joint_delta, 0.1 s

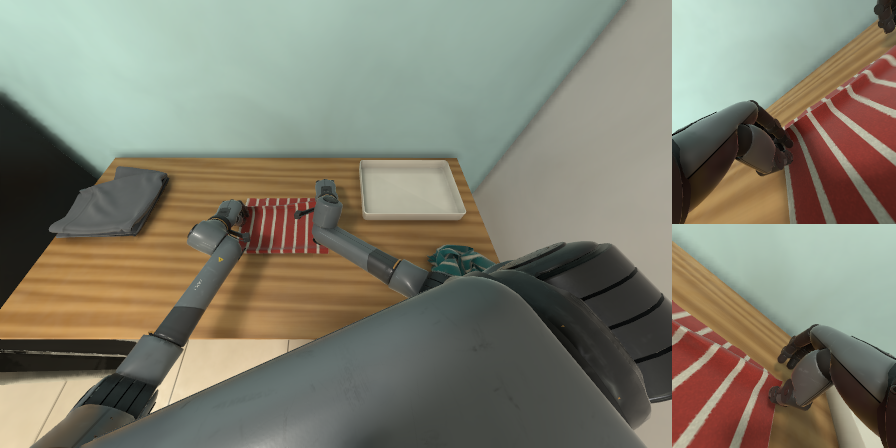R joints 8 14 -32 82 -38 -52 74, 614 -177 836, 32 -11 -94, 89 -31 34, 39, tips 17 19 123, 26 74 125, 6 75 124, -15 74 121. L joints 17 24 -40 81 1 -28 36, 642 110 829, 30 -10 -95, -89 32 -32, 3, tips 15 -38 123, 24 -57 126, 6 -57 125, -13 -56 122. Torso joints 747. Base. Head -22 58. Camera 114 -26 1487, 49 -20 -85, -38 -93 0

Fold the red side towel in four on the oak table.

R500500500500500500500501t500500500i500500500m500500500r500500500 L526515485521542449493534t500519501i502483500m500485500r498483499 B500500500 E501500
